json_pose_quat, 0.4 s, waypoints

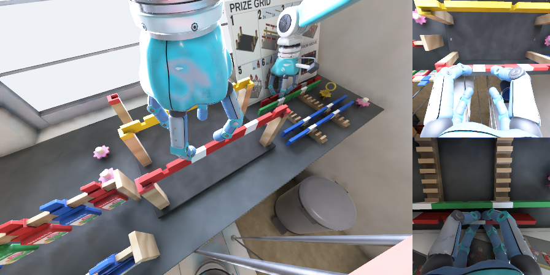R 473 -436 772, -27 -4 -96, 54 82 -19, 9, tips 0 -11 122, 11 0 122, 0 12 123, -11 0 123. L 273 -57 957, 1 -4 -100, 83 -55 4, 48, tips 0 31 123, 31 0 123, 0 -31 123, -31 0 123. Base. Head -20 54. Camera 145 -25 1119, 55 -20 -81, -34 -94 0
{"right": {"position": [0.473, -0.436, 0.772], "rotation": [0.126, -0.294, -0.946, 0.059], "gripper": 0.009, "thumb": [0.000, -0.011, 0.122], "index": [0.011, 0.000, 0.122], "middle": [0.000, 0.012, 0.123], "ring": [-0.011, 0.000, 0.123]}, "left": {"position": [0.273, -0.057, 0.957], "rotation": [0.023, 0.881, 0.472, -0.005], "gripper": 0.048, "thumb": [0.000, 0.031, 0.123], "index": [0.031, 0.000, 0.123], "middle": [0.000, -0.031, 0.123], "ring": [-0.031, 0.000, 0.123]}, "base": [0.000, 0.000, 0.000], "head": [-0.350, 0.941]}

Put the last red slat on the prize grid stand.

{"right": {"position": [0.473, -0.436, 0.792], "gripper": 0.000, "thumb": [0.000, 0.007, 0.111], "index": [-0.014, 0.000, 0.104], "middle": [0.000, -0.015, 0.103], "ring": [0.014, 0.000, 0.104]}, "left": {"thumb": [0.000, 0.030, 0.123]}}
